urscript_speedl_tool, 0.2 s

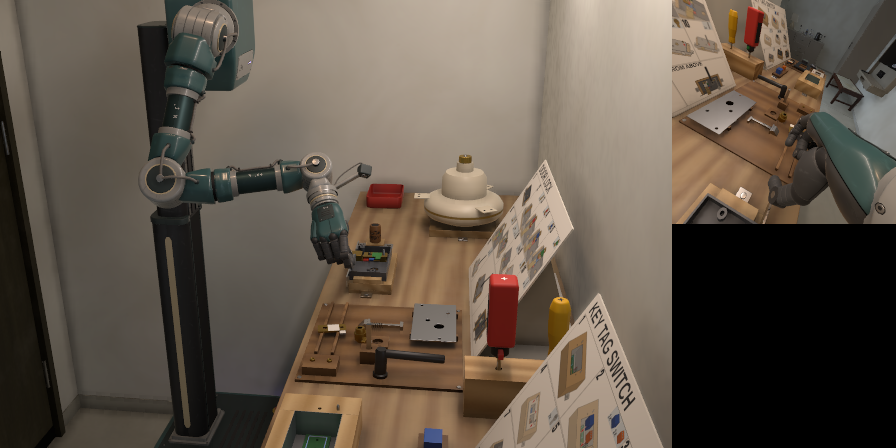R 18 613 1408, 31 94 -17, -5 -16 -99, 30, tips 16 12 116, 17 70 108, 6 43 74, -10 40 66, -21 39 59. Base. Camera 693, -1 35 94, 100 2 0

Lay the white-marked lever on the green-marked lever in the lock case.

speedl(in_tool([-0.089, 0.213, 0.069, 0.24, -0.19, -0.15]), a=5)
rq_move(197)
set_thumb([0.001, 0.028, -0.011])
set_index([0.005, -0.008, -0.001])
set_middle([0.000, 0.000, 0.000])
set_ring([0.000, 0.000, 0.000])
set_little([0.000, 0.000, 0.000])
set_base([0.000, 0.000, 0.00])
